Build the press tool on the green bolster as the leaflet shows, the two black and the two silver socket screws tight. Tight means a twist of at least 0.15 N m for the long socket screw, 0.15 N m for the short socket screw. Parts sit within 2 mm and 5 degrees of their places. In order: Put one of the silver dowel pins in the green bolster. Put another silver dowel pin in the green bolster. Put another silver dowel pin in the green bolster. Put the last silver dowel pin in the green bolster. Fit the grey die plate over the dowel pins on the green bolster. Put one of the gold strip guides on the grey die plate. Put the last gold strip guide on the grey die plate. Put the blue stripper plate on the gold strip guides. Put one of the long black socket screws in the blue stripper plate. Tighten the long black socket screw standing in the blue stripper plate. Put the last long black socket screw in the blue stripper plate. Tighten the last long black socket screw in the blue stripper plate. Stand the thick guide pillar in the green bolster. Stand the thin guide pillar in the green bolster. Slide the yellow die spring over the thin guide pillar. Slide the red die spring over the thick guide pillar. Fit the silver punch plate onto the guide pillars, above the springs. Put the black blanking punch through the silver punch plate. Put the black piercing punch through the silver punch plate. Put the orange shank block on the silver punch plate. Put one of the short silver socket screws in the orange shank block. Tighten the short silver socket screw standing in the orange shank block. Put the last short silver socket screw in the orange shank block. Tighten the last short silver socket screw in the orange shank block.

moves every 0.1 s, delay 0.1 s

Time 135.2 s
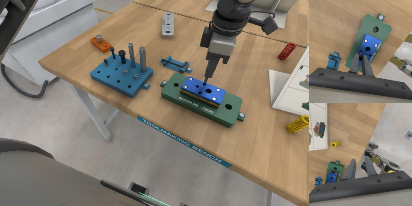C555 R589548264500600500508500400027e624513204 L537574333500600500466500406012e470496320 E520554

hold
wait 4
L500502500499500500500
L500504500
L500505500
L500505500
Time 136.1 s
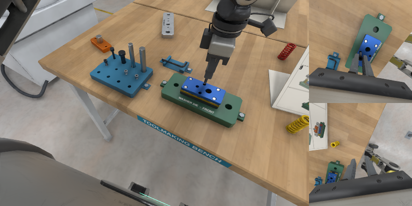C555 R589548264500600500508500400027e624513204 L537575333500600499466499406012e471496320 E520554

L500505500
L500506500
L500506500
L500506500
L500505500
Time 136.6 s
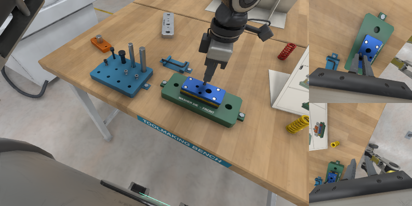C555 R589548264500600500508500400027e624513204 L537578333500600500466500406012e471498320 E520554

L500505500
L500505500
L500506500
L499506500
L499505500
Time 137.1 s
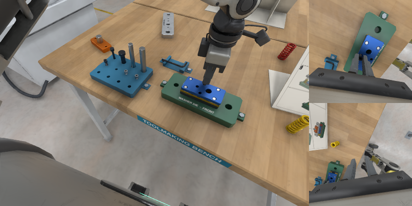C555 R589548264500600500508500400027e624513204 L537581333500600500466500406012e472499321 E520554

L500505500
L500504500
L500502500
hold
hold
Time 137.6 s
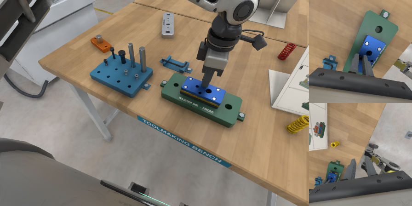C555 R589548264500600500508500400027e624513204 L537584332500600500466500406012e472500321 E520554

L500500501500522500500
L500500501500545500500
L500500501500553500500e496508504
L500500501500553499500
L500500501500552499500
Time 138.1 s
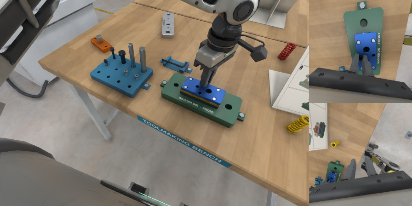C555 R589548264500600500508500400027e623513204 L537584332500600499412499452012e470505323 E520554

L499500501501552500500e497507503
L500500501501553500500
L500500501501553500500e497506502
L500500501500553499500
L500500501500553499500e497507503
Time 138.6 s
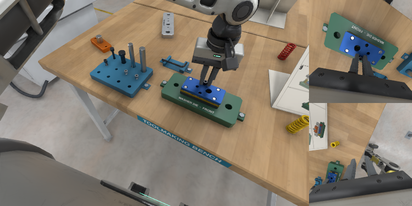C555 R589548264500600500508500400027e624513204 L537584332500600500408500539012e469508325 E520554

L500500501500553500500
L500500501501553500500e500504501
L500500501501553499500
L500500501501554499500
L500500501501554500500e499504501
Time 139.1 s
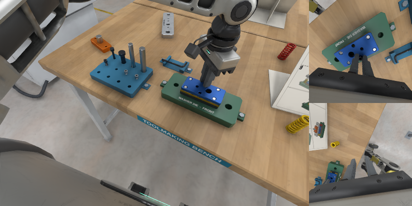C555 R589548264500600500508500400027e624513204 L537584332500600500483501599012e467512326 E520554

L500500501501553500500
L500500501501553500500
L500500501500553500500e499505501
L500500501500553500500
L500500501501553499500e499503501
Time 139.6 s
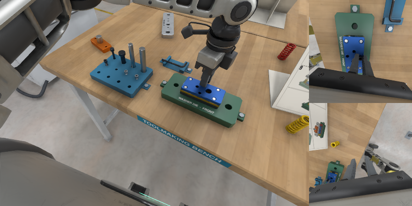C555 R589548264500600500508500400027e624513204 L537584333500600499574501567012e467515327 E520554

L500500501501553499500
L500500500501553500500
L500500500500553500500e500502500
L500500500500553500500
L499500500500553500500
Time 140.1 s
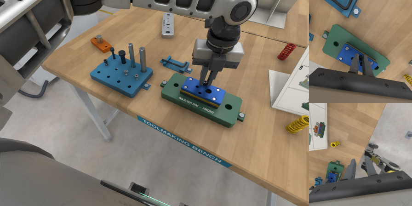C555 R589548264500600500508500400027e624513204 L537584333500600499597500474012e466517327 E520554

L499500501500553499500e498503501
L499500501500553499500
L499500501501548500500
L499500501501520500500
L499500501500488500510e500497500
